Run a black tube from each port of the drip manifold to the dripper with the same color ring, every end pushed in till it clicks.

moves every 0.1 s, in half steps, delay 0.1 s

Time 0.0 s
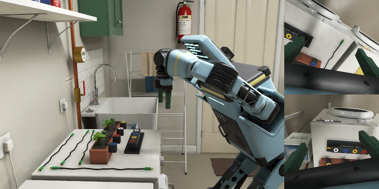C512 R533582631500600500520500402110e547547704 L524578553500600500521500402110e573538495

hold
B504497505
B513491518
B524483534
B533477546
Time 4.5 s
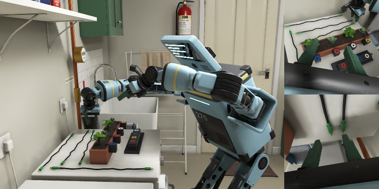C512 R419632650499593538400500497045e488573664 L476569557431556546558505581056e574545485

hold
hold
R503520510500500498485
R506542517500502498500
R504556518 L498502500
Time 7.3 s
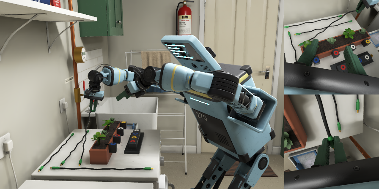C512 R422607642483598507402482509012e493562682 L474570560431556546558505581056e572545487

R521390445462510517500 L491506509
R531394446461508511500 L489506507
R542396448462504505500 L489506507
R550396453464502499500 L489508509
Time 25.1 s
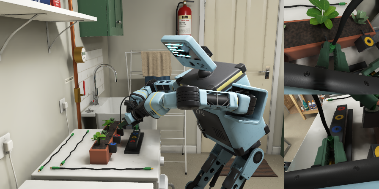C512 R489632625516534407401501484012e518592740 L466622609431559542551498586013e548564528

hold
hold
R498492514 L509488495500500502500
R494478535498500500500 L521468487501500504500
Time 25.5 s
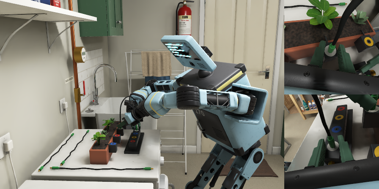C512 R489632625516533407401501483027e518592740 L466622608431559542551498586027e548564528

R489456556 L535448477
R485436569500502500500 L549438471e539450459
R469426571504502499500 L552428465500502500500e551434457
R450424567510502499518 L547422458500506500528e560422464
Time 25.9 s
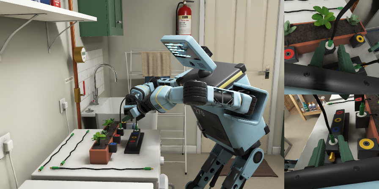C512 R486621638515533407401501485027e525587746 L475609603430557543551499586027e554557521

R434428563512504498500 L542422452498512498500e568420467
R427430562514506496500 L542420448498514498500e571440460
R425432562514506496500 L542422448498514498500e568468453
R425434560514506498500 L540424448498516498500e562492450
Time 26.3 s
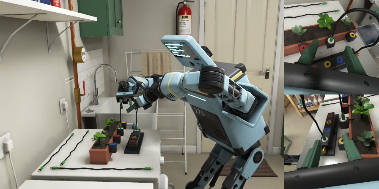C512 R471605653512542410401505489045e527583748 L484592592434558547558500581055e568542512

R436444551512504498500 L534434455498514498500
R449456539510504497500 L526450466498512498500
R467474524 L516470482
R487490510 L507488493
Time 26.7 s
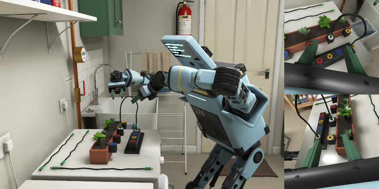C512 R458593663510548413401507492045e522581744 L491579584439559552565500576055e579542502

hold
hold
hold
hold
L498502500
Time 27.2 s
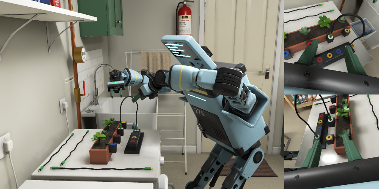C512 R458593664510549413401507492045e521580744 L492578583439560553566500575055e580543501

L496502501
hold
hold
hold
B501501504
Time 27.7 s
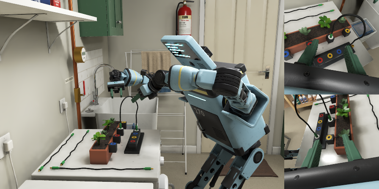C512 R458593664510549413401507492045e521580744 L491578583439560553566500576055e580543501

B503503514
B505506529
B507509543
R499500496 B509512554
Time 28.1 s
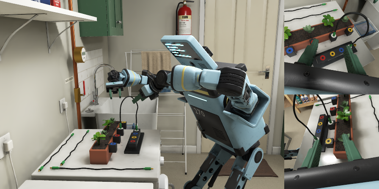C512 R456593656514548414401507488045e515580738 L493578577437560550562501578055e585543498

B511514562
B512515568
B513515572
B512515572
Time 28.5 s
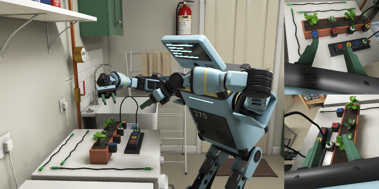C512 R451593619530549418405507470045e495580711 L502578548429560537547500588055e608543488

B512515569
B511514563
L502500500 B509512555
B507510544
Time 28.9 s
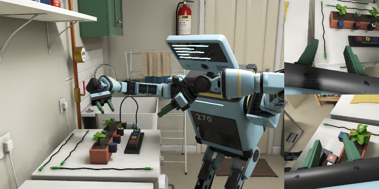C512 R455593576546549426413507451045e478580675 L520578518423559522527500596055e635543482

B506507531
B503503517
hold
hold
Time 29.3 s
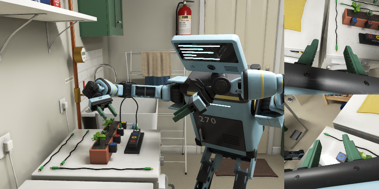C512 R460593556554549431419507442045e472580657 L531578504421559514517500599055e649543481

hold
hold
hold
R478510517511506505500
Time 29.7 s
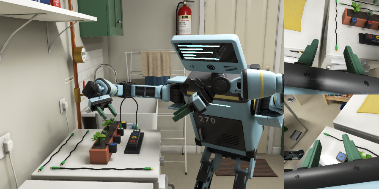C512 R460593557554549431419507442045e473580658 L530578505421560514517500599055e649543481

R453520538523512509500
R431526557534518512500
R418532569540520515500
R413532578541522517500
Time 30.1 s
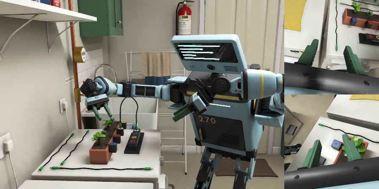C512 R451597564545562436414511450045e473580659 L530578505421560514517500599055e649543481

R414532582541522517500
R415530588539522517500
R417526589537522517500
R419524591534520516500
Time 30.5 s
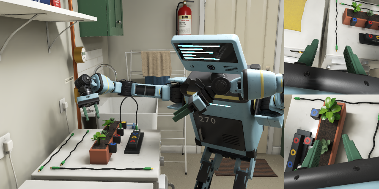C512 R432604583527583452406512469045e473578659 L530578505421560513517500599055e649543481

R421520593530518516500e498490498
R424518595528518516500e498490500
R426518598526518515500e498494500
R428520598522518515500e500498498
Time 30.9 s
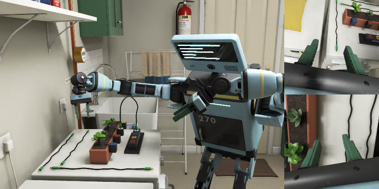C512 R415608604511595470401507486045e473576658 L530578505421559513517500599055e649542481

R430522598522516517500e500498498
R432530596522516517500e499500496
R435544591522516515500e496504497
R444564578520516516500e500512500
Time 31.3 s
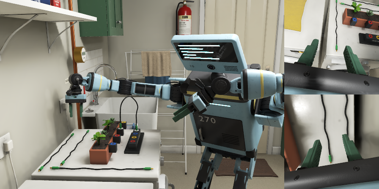C512 R400613625497599486400497499045e473576658 L530578505421560514517500599055e649543481

R453576561518514514500e500516500
R471574538513510510500
R486560516509506507500
R495534505
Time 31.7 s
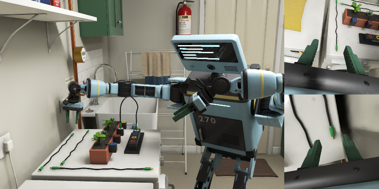C512 R391628639488599500401488509045e472579657 L530578505421560513517500599055e649543481

R498510502
hold
R500500500
R500504498500500500485
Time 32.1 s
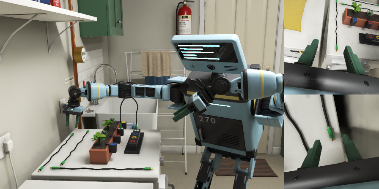C512 R390632640486599502401486509045e472580658 L530578505421560513517500599055e649543481

R498520500
R494540503
R494550503498498500500
R498552498
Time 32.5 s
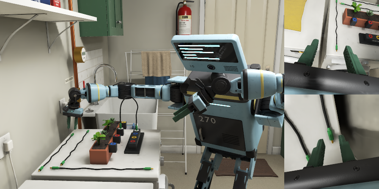C512 R390637640486599502401486509030e472582657 L530578505421560514517500599055e649543481

R500540500500500500500
R500526500
R500514500
hold
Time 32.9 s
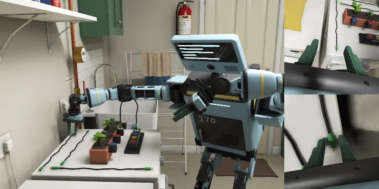C512 R389646640486599501401486509030e472584656 L530578505421560514517500599055e649543481

R500500500
R500500500500500500470
hold
R500500500
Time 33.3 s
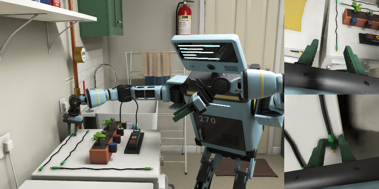C512 R389646640486599501401486509022e472585656 L530578505421560513517500599055e649543481

hold
hold
hold
R503470496496500499500 L504500501
R508440487492498497500 L508500503
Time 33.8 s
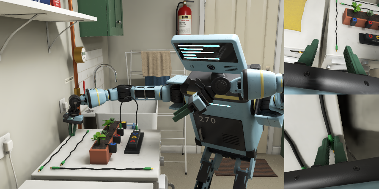C512 R389646640486599501401486509012e472585656 L530578505421560514517500599055e649543481

R518416467485496496500 L512500502
R529406448481496492500 L512502500
R540406432476494489500 L512502502500502500500
R546414419472494489500 L515502504
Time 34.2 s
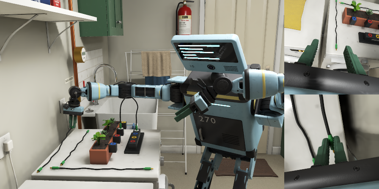C512 R393630633490599491401490508012e473580659 L533579506421560513517500599055e651543481

R549422411472494489500 L517502504
R552428406472494487500 L519502504500500498500
R556434402470494488500 L519502504500502498500
R558438402470494488500e500490502 L519504506
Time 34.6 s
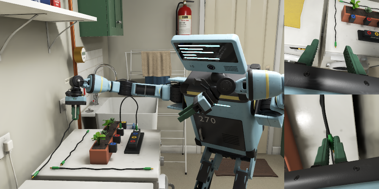C512 R403612614498595470400500505012e473578660 L536579506421560514518500598055e654543480

R560440403470492490500e500490500 L523506505e520510497
R562440403470490490500e499494496 L525504505502502500500e522518495
R564440405471488492500e497498494 L525506507502502498500e519520493
R566436407471486494500 L525502507e518514496
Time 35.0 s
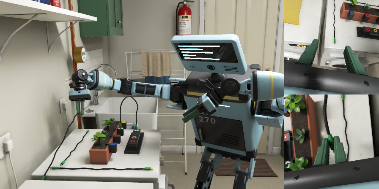C512 R416599592508586450400508498012e473576659 L541580508422560516519500598055e658546480

R570438414471484496500 L525506507500502498500
R574436418469482498500 L525508507
R576434419470478500500 L523508509500502500500
R576434421472476500500 L523508507500502500500
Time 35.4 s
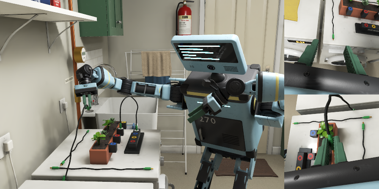C512 R431585573517573434402509485012e473575658 L547581509423561516520500598055e663548479

R579434423472476502500 L523510507
R581434427470476504500 L521510509500502498500
R584432431471474506500e495490474 L517512510
R582432433471474506500e494486471 L513514508500502500500
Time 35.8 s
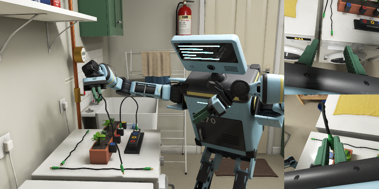C512 R449570555529558424406501466012e471575653 L552583511423562517522500598055e667549479

R584434435472474506500 L509514509502502500500
R586434436473472508500 L505516507502502498500
R587432438471470510500 L499514506
R587434440471470510500 L495514507
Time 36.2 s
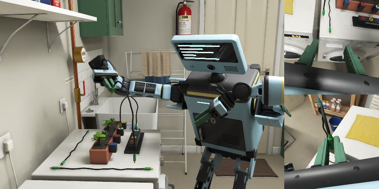C512 R468555540542544420415487448012e469572644 L554586513424562519523499597055e669551479

R587434442471472510500 L493512505
R584436447473472510500e499484434 L492508503
R569448457477476509500e503484443 L494506501
R552462469483482508500e504486455 L494506501
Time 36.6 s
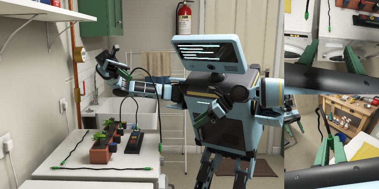C512 R487541527557531424430468435012e469569630 L552589514424562519523499597055e667550478

R528480484490490503500
hold
hold
hold
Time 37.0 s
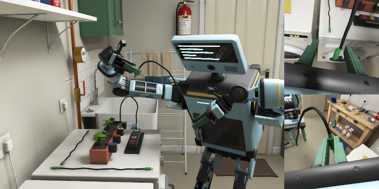C512 R494535523562527427438460433012e469567623 L552590514424562519523499597055e666551478

hold
hold
hold
L500500502
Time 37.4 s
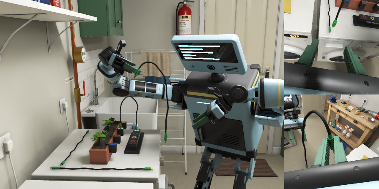C512 R494535523562527426437461433012e469567623 L552590514424562519523499597055e666551478

hold
hold
hold
hold
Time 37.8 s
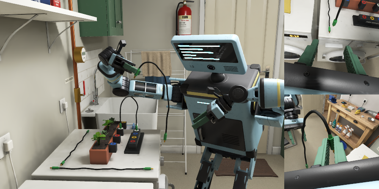C512 R494535523562527426437461433012e469567623 L552590514424562519523499597055e666551478

hold
hold
hold
B500500498
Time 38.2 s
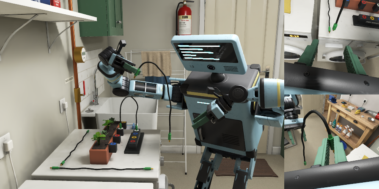C512 R494535523562527426437461433012e469567623 L552590514424562519523499597055e666551478

B500501493
B501503485
B502506477
B503508469
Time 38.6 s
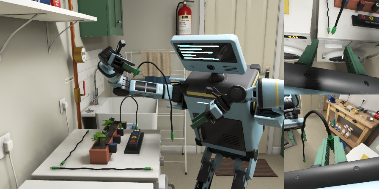C512 R492535525561527425436461434012e470567626 L550590515424562520525499597055e663551477

B503509462
B504510455
B504512449
B505513443
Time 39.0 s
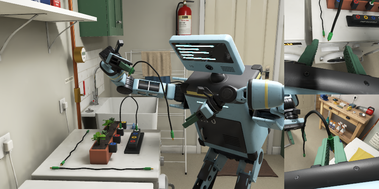C512 R486535536552527419429461442012e475567639 L542590519427562529536499593055e650551468

B506514437
R500500498 B506516432
B506517428
B507517425
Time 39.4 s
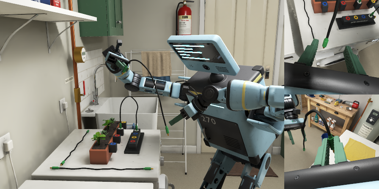C512 R478535555535527410419461456012e487567658 L530590528434562542553499585055e627551458

B507518422
B507518420
B508518419
B508519419
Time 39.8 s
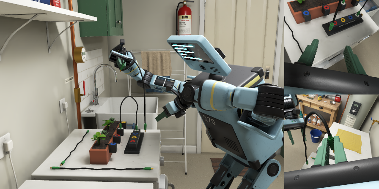C512 R474535581513527405411461477012e507567679 L518590543446562557572499570055e595551451

B507519419
B507518419
B507518421
B507517424
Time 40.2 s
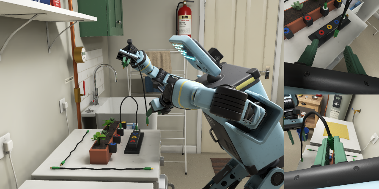C512 R476535608489527404408461500012e533567695 L510590560462562568587499550055e562551452

B507517428
B506516432
B506515436
B505513441
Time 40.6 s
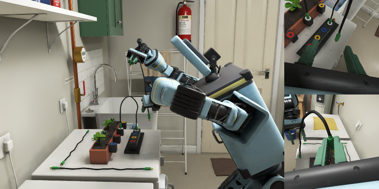C512 R484535632468527409410461520012e559567703 L506590577478562575596499529055e532551460

B505512447
B504511454
B503509460
B502507467
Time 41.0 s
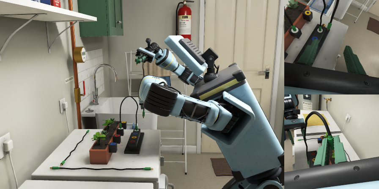C512 R493535648453527416415461535012e578567706 L506590590491562578599499513055e512551471

B502506475
B502504483
B501502491
hold
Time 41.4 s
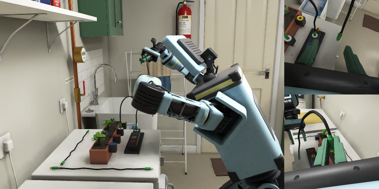C512 R498535655446527420418461542012e588567706 L506590597497562578600499505055e503551477

hold
hold
hold
hold
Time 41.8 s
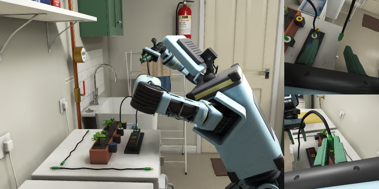C512 R499535655446527420418461542012e589567706 L506590597497562578600499504055e503551477

hold
hold
hold
hold
